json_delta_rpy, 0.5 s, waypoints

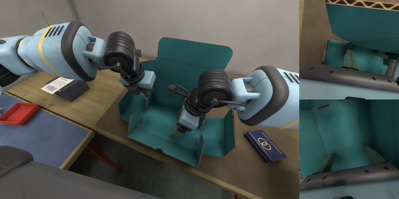R 447 -40 17, 5 23 -97, 98 -19 0, 93. L 517 94 81, 31 -23 -92, -19 -97 18, 0. Base. Head 13 48. Camera 216 17 396, 65 15 -75, 22 -98 0

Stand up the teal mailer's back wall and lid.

{"right": {"position": {"x": -0.1, "y": -1.8, "z": 29.5}, "rotation": {"roll": -1.6, "pitch": 0.4, "yaw": -0.7}, "grip": 0.45}, "left": {"position": {"x": 2.1, "y": 0.3, "z": -5.9}, "rotation": {"roll": 0.4, "pitch": 0.4, "yaw": 0.2}}, "base": {"forward": 0.0, "left": 0.1, "turn_left": 0.0}, "head": {"pan": 0.1, "tilt": 0.0}}
